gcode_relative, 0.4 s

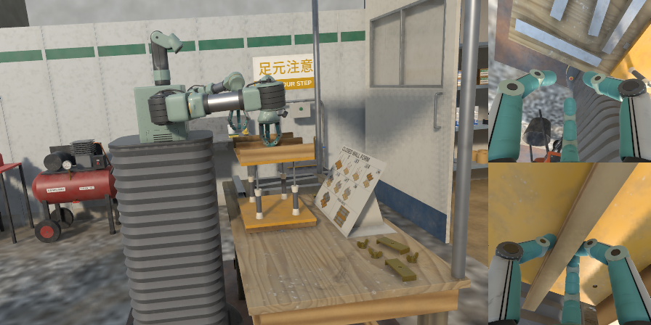R 437 -7 281, 0 4 -100, -3 -100 -4, 14, tips 0 -27 147, 9 7 142, -1 6 145. L 350 424 314, 0 0 -100, 82 -57 0, 41, tips 0 28 146, 25 -14 147, -25 -14 147. Base. Camera 195 -1529 537, 8 97 -21, 99 -10 -7

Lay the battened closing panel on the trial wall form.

T1 G91 G1 X0.5 Y0.0 Z-17.0 A0.0 B0.0 C0.0 S0.3
T1 M100 (index) 1.1 0.5 1.1
T1 M100 (middle) -1.2 -1.1 0.1
T2 G91 G1 X0.0 Y0.0 Z0.0 A0.0 B0.0 C0.0 S40.7
